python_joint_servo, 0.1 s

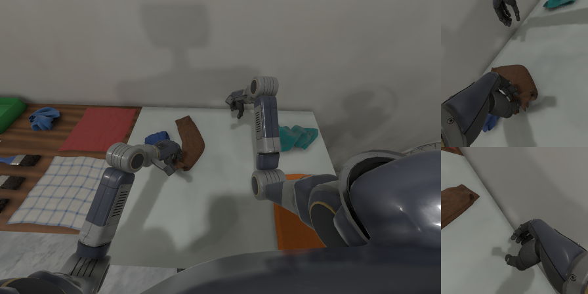R joints 4 33 8 88 8 -84 -18, 584 -243 903, 1 0 -100, 99 13 1, 36, tips 15 21 124, 21 72 125, 4 73 125, -13 73 122, -28 75 109. L joints 45 25 -71 108 29 -77 -6, 441 60 862, 1 0 -100, -75 66 -1, 3, tips 16 -40 122, 21 -59 125, 4 -58 124, -13 -55 122, -28 -56 109. Torso joints 584. Base. Head -17 57. Camera 101 -21 1432, 52 -16 -84, -29 -96 0
right.servo_j([0.063, 0.573, 0.142, 1.531, 0.133, -1.470, -0.311])
right.gripper.move(0.036)
right.move_thumb(0.015, 0.021, 0.124)
right.move_index(0.021, 0.072, 0.125)
right.move_middle(0.004, 0.073, 0.125)
right.move_ring(-0.013, 0.073, 0.122)
right.move_little(-0.028, 0.075, 0.109)
left.servo_j([0.793, 0.434, -1.248, 1.888, 0.515, -1.342, -0.099])
left.gripper.move(0.003)
left.move_thumb(0.016, -0.040, 0.122)
left.move_index(0.021, -0.059, 0.125)
left.move_middle(0.004, -0.058, 0.124)
left.move_ring(-0.013, -0.055, 0.122)
left.move_little(-0.028, -0.056, 0.109)
torso.move(0.584)
base.move(0.000, 0.000, 0.000)
head.move(-0.298, 0.994)

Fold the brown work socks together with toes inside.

right.move_thumb(0.015, 0.022, 0.125)
left.servo_j([0.755, 0.458, -1.227, 1.887, 0.510, -1.352, -0.055])
left.gripper.move(0.000)
left.move_thumb(0.017, -0.051, 0.118)
left.move_index(0.020, -0.051, 0.123)
left.move_middle(0.004, -0.056, 0.123)
left.move_ring(-0.013, -0.054, 0.122)
